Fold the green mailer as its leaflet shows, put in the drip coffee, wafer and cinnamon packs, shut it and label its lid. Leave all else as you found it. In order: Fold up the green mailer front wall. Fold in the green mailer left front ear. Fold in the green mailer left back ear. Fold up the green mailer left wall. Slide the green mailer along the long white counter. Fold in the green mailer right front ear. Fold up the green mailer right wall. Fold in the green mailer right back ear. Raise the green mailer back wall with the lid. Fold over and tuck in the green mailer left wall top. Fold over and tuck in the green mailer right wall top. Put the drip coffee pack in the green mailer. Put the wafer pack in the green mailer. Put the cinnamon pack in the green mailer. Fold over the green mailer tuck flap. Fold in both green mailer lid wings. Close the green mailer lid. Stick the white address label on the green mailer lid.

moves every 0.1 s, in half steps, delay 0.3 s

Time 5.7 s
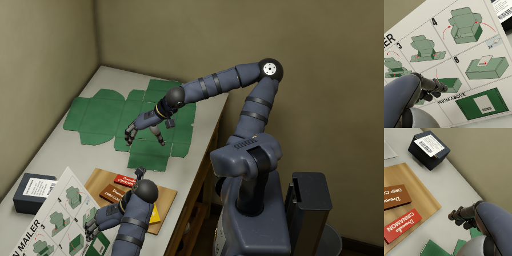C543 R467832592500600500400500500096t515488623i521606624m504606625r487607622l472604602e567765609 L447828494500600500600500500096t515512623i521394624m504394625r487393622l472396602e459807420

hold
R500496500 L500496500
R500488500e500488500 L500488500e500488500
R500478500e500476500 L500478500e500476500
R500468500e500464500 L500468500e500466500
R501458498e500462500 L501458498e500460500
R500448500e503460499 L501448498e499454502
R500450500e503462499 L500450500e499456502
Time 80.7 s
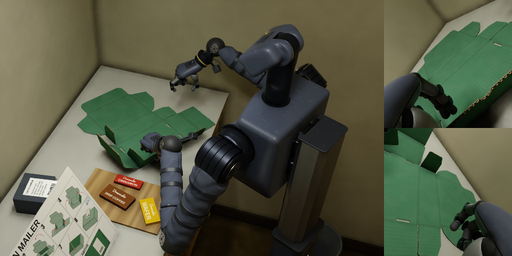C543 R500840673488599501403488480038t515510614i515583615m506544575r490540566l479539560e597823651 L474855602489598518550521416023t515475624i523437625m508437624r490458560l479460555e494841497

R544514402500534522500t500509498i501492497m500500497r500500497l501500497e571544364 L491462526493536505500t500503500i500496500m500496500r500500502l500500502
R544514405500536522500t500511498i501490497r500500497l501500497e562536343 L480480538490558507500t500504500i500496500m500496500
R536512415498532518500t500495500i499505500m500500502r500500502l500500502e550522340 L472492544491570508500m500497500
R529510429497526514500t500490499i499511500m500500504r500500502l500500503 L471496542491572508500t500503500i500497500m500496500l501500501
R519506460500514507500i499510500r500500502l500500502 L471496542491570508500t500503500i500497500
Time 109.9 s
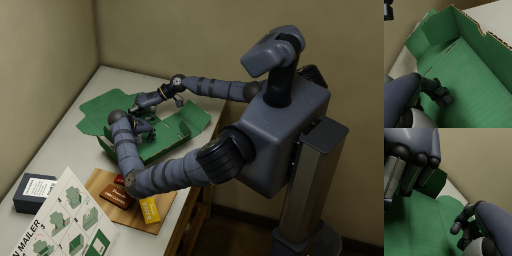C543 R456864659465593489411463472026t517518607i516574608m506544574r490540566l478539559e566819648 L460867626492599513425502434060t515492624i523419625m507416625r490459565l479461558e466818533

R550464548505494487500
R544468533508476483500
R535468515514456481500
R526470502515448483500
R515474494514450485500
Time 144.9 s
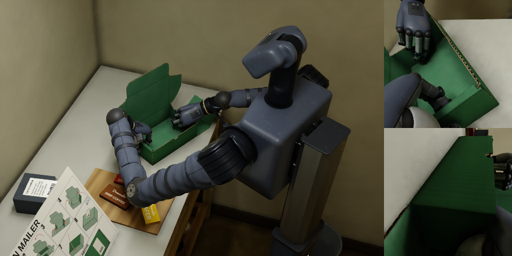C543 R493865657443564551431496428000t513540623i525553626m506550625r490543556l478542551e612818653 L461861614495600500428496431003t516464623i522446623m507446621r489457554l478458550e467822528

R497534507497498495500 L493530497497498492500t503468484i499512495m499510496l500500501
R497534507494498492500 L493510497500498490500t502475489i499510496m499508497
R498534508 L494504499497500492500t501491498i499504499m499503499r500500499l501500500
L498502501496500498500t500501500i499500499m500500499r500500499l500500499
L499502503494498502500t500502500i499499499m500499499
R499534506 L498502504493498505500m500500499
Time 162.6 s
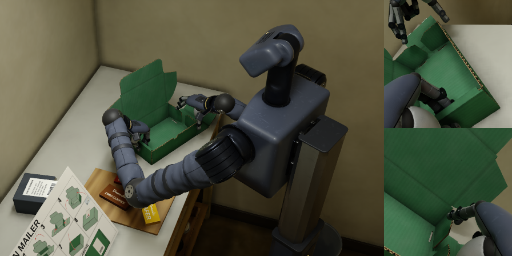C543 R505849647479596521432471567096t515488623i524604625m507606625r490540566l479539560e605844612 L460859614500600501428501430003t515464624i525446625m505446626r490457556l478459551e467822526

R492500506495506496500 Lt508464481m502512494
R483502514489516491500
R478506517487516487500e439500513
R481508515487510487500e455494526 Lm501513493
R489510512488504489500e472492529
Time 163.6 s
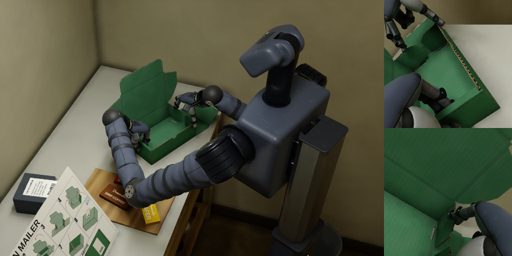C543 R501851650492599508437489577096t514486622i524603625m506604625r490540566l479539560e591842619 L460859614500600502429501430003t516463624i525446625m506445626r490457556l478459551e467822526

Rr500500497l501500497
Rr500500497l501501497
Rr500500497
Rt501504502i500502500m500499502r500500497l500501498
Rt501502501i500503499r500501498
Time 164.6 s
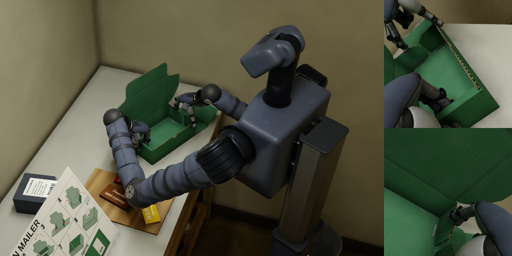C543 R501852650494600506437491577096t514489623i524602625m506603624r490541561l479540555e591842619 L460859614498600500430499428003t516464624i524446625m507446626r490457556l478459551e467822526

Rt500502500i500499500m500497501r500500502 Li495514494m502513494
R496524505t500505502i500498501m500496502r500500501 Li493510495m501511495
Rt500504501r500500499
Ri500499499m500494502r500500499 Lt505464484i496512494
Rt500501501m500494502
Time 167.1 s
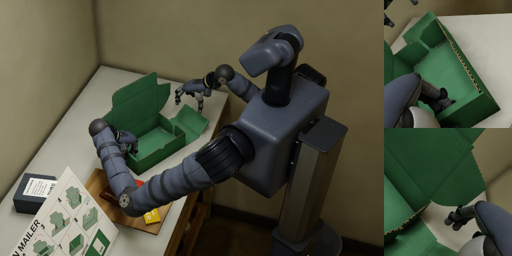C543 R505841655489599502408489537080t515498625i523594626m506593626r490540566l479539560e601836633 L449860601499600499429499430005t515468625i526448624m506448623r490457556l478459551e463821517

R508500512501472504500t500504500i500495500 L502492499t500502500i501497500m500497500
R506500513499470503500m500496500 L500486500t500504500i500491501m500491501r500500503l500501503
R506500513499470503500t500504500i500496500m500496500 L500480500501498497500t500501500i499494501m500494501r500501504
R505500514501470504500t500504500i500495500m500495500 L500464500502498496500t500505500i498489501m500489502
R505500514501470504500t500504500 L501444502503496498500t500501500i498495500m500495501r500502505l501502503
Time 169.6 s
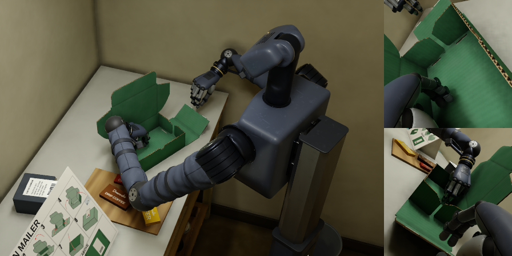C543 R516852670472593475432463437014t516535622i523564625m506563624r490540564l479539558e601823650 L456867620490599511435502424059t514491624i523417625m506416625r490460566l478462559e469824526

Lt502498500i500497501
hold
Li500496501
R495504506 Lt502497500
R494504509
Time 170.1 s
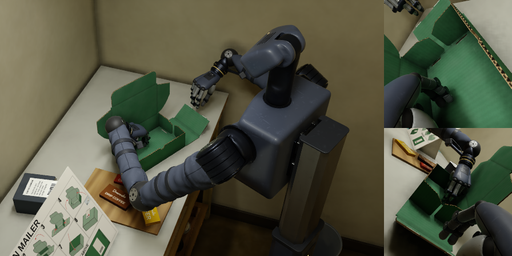C543 R516853670472593475432463437024t515527624i524566626m506567625r490540566l479539560e601823650 L456867620490599511435502424060t514492624i524418625m506416625r490460566l478462559e469825526

Lt502497501i500496500
hold
Li500495500
R496504501 Lt503497501
R494512487500502500500
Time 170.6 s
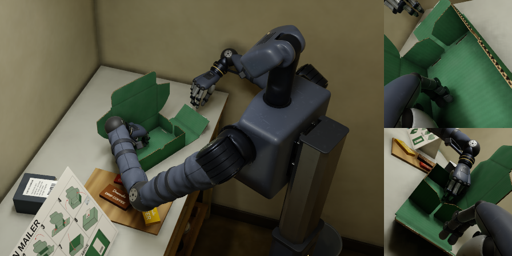C543 R516853671472593475432463437024t515527624i524566626m506567625r490540566l479539560e601823651 L456867620491599511435503424059t514491624i524417625m506416625r490460566l478462559e469825526

R491522472500506500500t500503500i500497500m500497500
R481530469t500504499i500498499m500499500 Lt503497500
R473532475t501512497i499494498m500496498r500500498l500500498 Li500495500
R478524486t500504500i500495500m500496500r499500500l501500500 Lt503497500
R488512496i500498501r500500501l500500501 Li500495501
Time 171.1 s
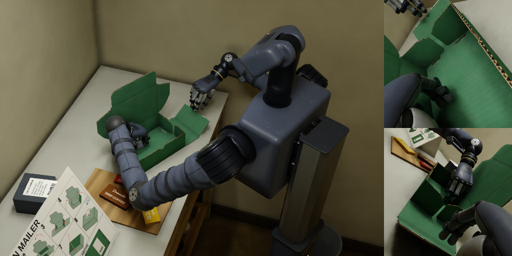C543 R514856666471593476430463439020t515529624i524564625m506565625r490540566l479539560e603826647 L456866620490599511435502424059t514491625i524417625m506416625r490460566l478462559e469824526

Rt499493501i500498501m500498501r500500501l500500501
Ri500496500m500496500 Li500495501
Ri500495500m500496500
Ri500495500m500496500
Ri500495500m500496500 Li499494500
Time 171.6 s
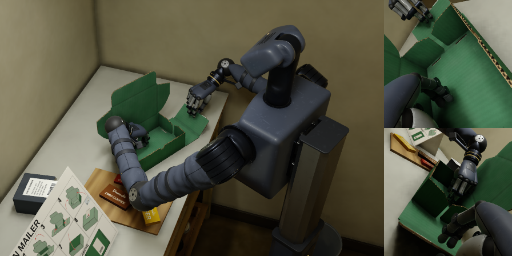C543 R512859663471593476430463439015t515530624i523559625m506560625r490540566l479539560e601827646 L456866620490599511435502424059t515490624i524417626m506416625r490460566l478462559e469825526

Ri500495500m500496500
Rm500496500
Rm500496500 Lt503497501
Rt501513497i498493497m500495497r500500499l500500499 Li500494500
Rt500503500i500499499m500498500r500500499l501500500
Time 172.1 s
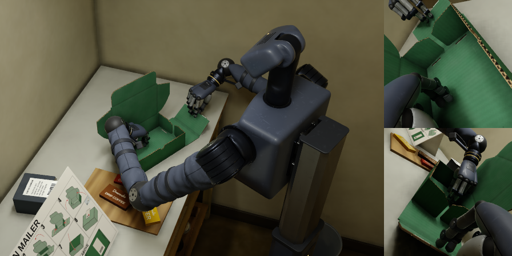C543 R512859663471593476430463439009t515528624i524551626m506554625r490540566l479539560e601827646 L456866620490599511435502424059t514490624i524417625m506416625r490460566l478462559e469825526

Rt500502500i500499499 Lt504497500
Rt501515496i498491497m499494498r500500499l500500499
Rt503529488i496485493m499487492r500500497l500500497
Rt505535483i494482491m499484489 Li500494500
Rm499484489r500500497l501501497
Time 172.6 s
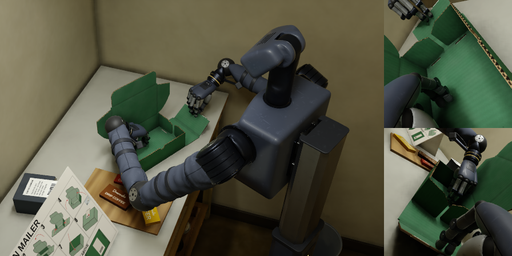C543 R512859663471593476430463439004t515531624i524550625m506550625r490540565l479539560e601827646 L456866620490599511435502424059t515490625i524416625m506416625r490460566l478462559e469824526

Rt506534484i496481491m500482489r500500497
Ri494482491l501501498
R498504504r500500497l500500498
R487486495506500491500 Lt504498500
R473464482511500485500t504534483i494483491r500501497l500500498
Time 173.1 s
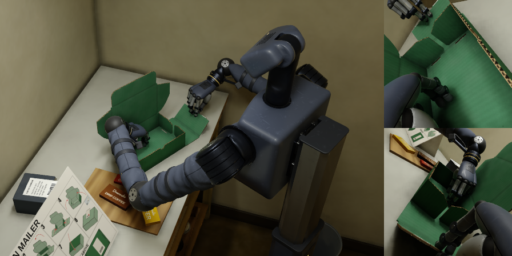C543 R511858663471592475431462439000t515534623i524548625m506550625r490540561l479540555e601827646 L455867619490599511435502424059t515490624i524416625m506416625r490460566l478462559e469824526

R465450473515500480500
R460444469515500480500 Lt504498501i499494501
R455448466517500479500i494482491r499501499l500501499
R448454460518500480500
R445460458518500480500 Li499494500
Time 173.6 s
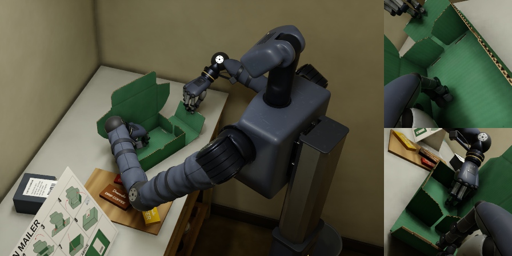C543 R506848658483597485427477436000t515536623i523548625m506548624r490541557l479540552e597824650 L455867620490599511435502424059t515490624i524416625m506416625r490460566l478462559e469824526

R442466455517500479500t504531485m499483488r500501499l500501499
R441478453517500479500
R438488453516500481500 Li499493500
R438494453515500483500
R442498455511500485500 Lt504498500
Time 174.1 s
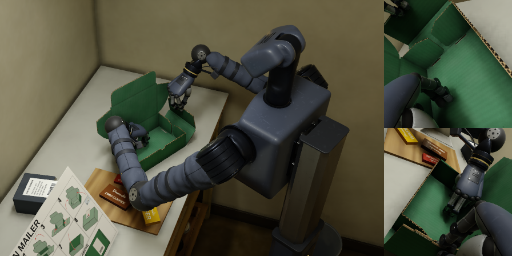C543 R493838646502600502425503434000t515537623i524547625m506548625r490542556l478542551e579819653 L456866620490599511434502425059t515490625i524417626m506416625r490460566l478462559e469824526

R462502473506500491500
Rt503525489i495485492m499485490r500501500
R506506515495500503500t501510497i498494498m500494497 Li500493499
R519506528491500508500t500499500i501500500m500501500r500499500
R525506534489500512500t500497500i501501500m500501499r500499500 Li500495500
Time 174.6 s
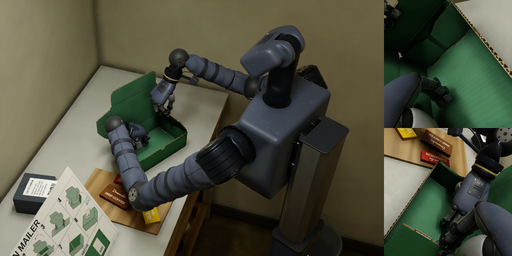C543 R483836636513598512426518436000t515537622i523548625m506549625r490542556l478542551e564815651 L455866619490599511434502425059t515490624i523415626m506416625r490460566l478462559e469824526

R528504534489500512500t500497500i500502500m500502499 Li501496500
R528502534488500511500t500497500i500505501m500504500
R528498534488500511500t500497501i500508500m500508501r500499502l500499502
R524490532487500513500t500491501i500520499m500512501r500499503l500499503 L501532497i501497501
R522484529487500513500t500496501i500511500m500506500r500499507l501498506
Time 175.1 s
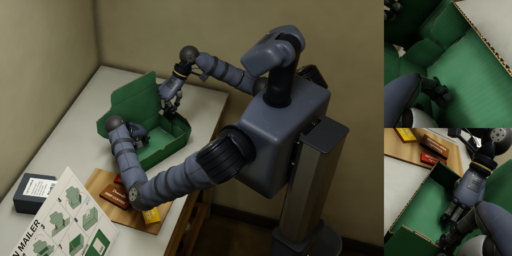C543 R489836642505600505425507435003t515532623i524549625m506551624r490542556l478542551e573817653 L455867620490599511435502424060t515490624i523414625m506416625r490460566l478462559e469824526

R524484525487504513500t500492501i500512500m500509500l500499504e537510497
R526484521487510513500t500496500i500504500l500500503 Li500497500
R539490522490522514500t500495500i500506500m500508500r500500502l500500502
R553498524492534513500t500499500i500503500m500504500r500500502 Lt503498501i500498500
R563504525492542513500t500498500i500505500m500505500r500500502
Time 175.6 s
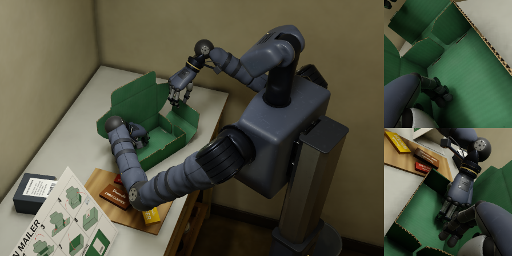C543 R498832649490599493423488438029t515523624i524567625m506566625r490541563l478540557e587820653 L455867620490599511435502424060t515490624i524415625m506416625r490460566l478462559e469824526

R566506525493544512500i500504500m500504500r500500502l501500501
R558508521494540509500t500497500i500505500m500505500 Li501498501
R547508516495532506500l501499501
R525506512498520504500
Ri500501500 Lt501497500i501500500m500501500
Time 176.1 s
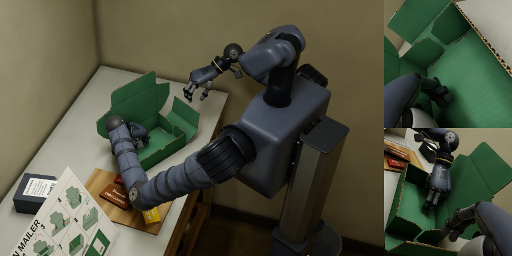C543 R514831655475597493408474470039t515520624i524574625m506574625r490540566l479540559e614825646 L456866620490599511435502424060t515491625i523416625m506416625r490460566l478462559e469824526

Lt500493500i500503500m500504500r500500498l501499499
R495504503 Lt501489499i500506499m500506499r500500497l501499497
R495508503 Lm500504499r500500497
R497536507e501514484 Lt501491500i500505500m500501500r500500497l501500497
R497572507e507522468 Lt501493500i500504500m500498500r500500497
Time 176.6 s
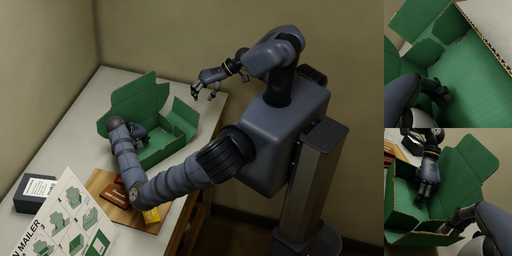C543 R518832656473596494406472478042t515518624i524576625m506576625r490540566l479539560e620825643 L456866620490599511435502424059t515491625i523416625m506419625r490460565l479461559e469824526

R491598508496498505500e507528457 Lt501494500i500503500m500497500r500500497l500500498
R481606508495494513500t500499500i500501500m500501500 Lt501495500m500497500r500499498l500499499
R469584497493488525500 Lt501496500r500499500
R461550486490480531500t500497500i500503500m500503500 Li501502501r500499501l500500501
R454520478486474536500 Lt501497501r500500502l500500502
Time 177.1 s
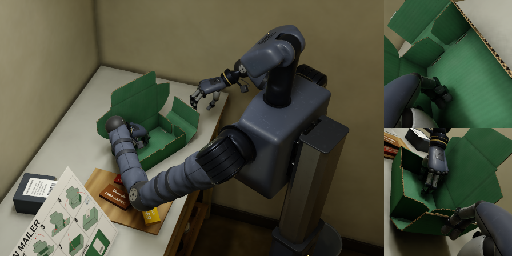C543 R516850657468594492408467477043t515518624i524576625m506576625r490540566l479539560e620831634 L456867620490599511435501424059t514491624i523415625m506418625r490460560l479460554e469825526

R451504475484470540500 Li501501501r500500502l500501502
R449500472483470539500i500502500 Lt501497500m500499500r500500502l500500502
R448498470484470533500
R445494470489470520500 Lt501495500i501502500m500500501
R445488470496472508500 Li501501500
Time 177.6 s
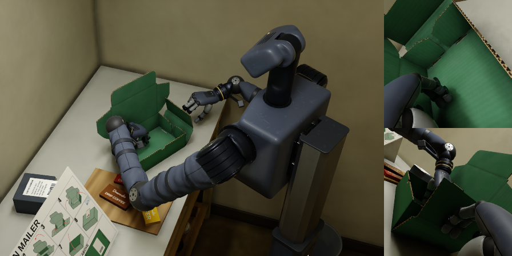C543 R505855649443577469432436464048t514515624i523578625m506579625r490540566l479539560e608837629 L456867620490599511435502424060t514492624i523416625m506418625r491459562l479460556e469825526

R449482472508476490500i501503500 Lt501496500
R454482471519480475500
R463490477519488478500i501516503 Lm500499500
Ri500508501 Lt501496501
Ri499500500 Lr500500501
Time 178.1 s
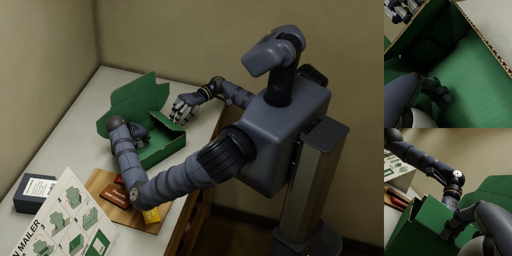C543 R493850641452576457444435449047t515515624i524575625m506578625r490540566l479539560e592835635 L456867620490599511435502424060t514493624i523418624m506417626r491459563l479460557e469825526

Ri500497499 Ll500501501
hold
Ri500498500 Li501499501
R493506500502500496500i500500501m501500500 Lt501496500
R483508490515500483500i500499500m500499500
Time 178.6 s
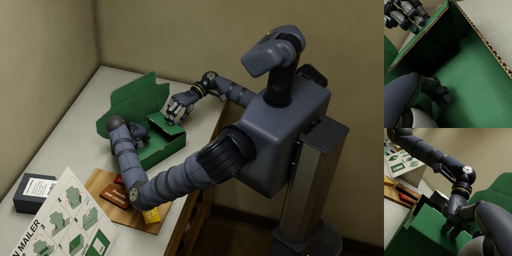C543 R491850640456580459442439445050t515515624i524579625m506580625r490540566l479539560e591834637 L456867620490599511435502424060t514492624i523418625m506417626r491459564l478461558e469825526

R471512479530500465500i500499500 Lt501497500
R468516478542500455500m500499500
R475518485547500451500t500503500i500497500m500500501 Lt501497500
R485520493543500453500t501507500m500497500r500500499
R492522498537500458500t501507500i500497500r500500498l500500498 Lt501498500
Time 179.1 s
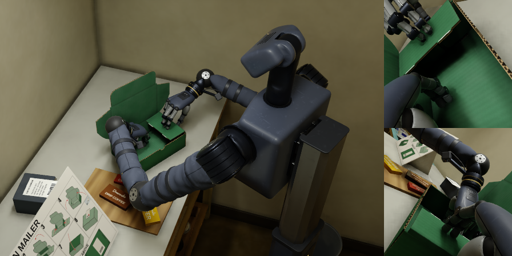C543 R489852637470591472433459438049t515515624i524578625m506579625r490540566l479539560e589832639 L456867620490599511435502424060t514492624i523417625m506417626r491459564l478461558e469825526

R495518503525500473500t501507499i500497500m500495499r500500497
R497514507511500488500t500506499i500496499
R500510507501500497500m500496499l500501499 Lr500500501
R501508509497500502500t500504500i500497500m500496500
R501508509496500505500t500505500r500501499
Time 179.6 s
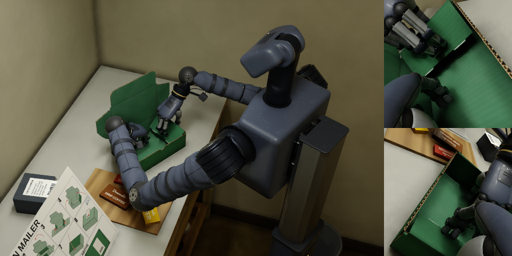C543 R488857636504600504427506432038t515522624i524573625m506575625r490540564l479539558e577825647 L456867620490599512435502424060t514491624i523417625m506417626r491459564l478461558e469825526

R501508509496500505500t500507499i499496500m500496500l500500499
R501508509495500503500i499495499m500495499r500500499
R500508507497500502500i499494499m500495499
R500508507498500501500m500495499
R500506507498500501500t500503500
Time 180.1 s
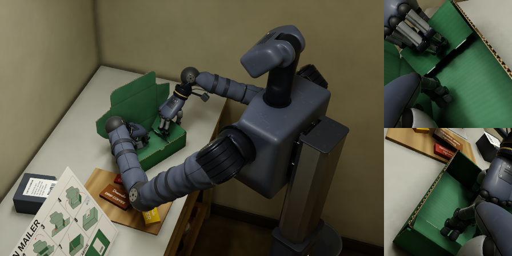C543 R489857637501600501427502432032t515526624i524572625m506573625r490541563l479540556e579825646 L456867620490599512435503424060t514492624i523417625m506417626r491459565l478461558e469825526

R501506509i500495499m500496499
R501506509498500501500
R501506509t500502500i500497500
Rt500502500i500496500
R500506507
